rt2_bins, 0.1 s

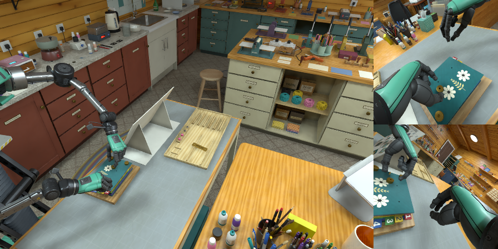R 551 10 133, 32 27 -91, 66 62 42, 3, tips 15 38 124, 23 56 126, 6 56 126, -10 40 66, -21 39 60. L 503 182 104, -19 -26 -95, -82 58 0, 22, tips 15 -21 124, 15 -72 126, 6 -43 74, -10 -40 66, -22 -39 59. Base. Camera 988 -568 977, -12 78 -61, 99 17 1

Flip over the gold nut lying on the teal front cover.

0 128 128 128 128 128 128 246 128 128 128 128 128 128 128 128 128 128 128 128 128 128 128 128 128 125 128 128 128 219 128 128 128 128 128 128 128 128 128 128 128 128 128 128 128 128 128 128
